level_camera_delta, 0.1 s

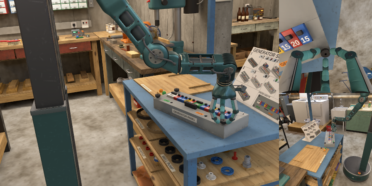R 309 495 1006, -4 99 -14, -22 -15 -96, 30, tips 0 -26 152, 19 11 152, -19 11 152. Base. Camera 576, -2 34 94, 100 6 0

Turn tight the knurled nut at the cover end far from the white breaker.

R501500500501442500498t500502500i498499499m500500500 B500500500
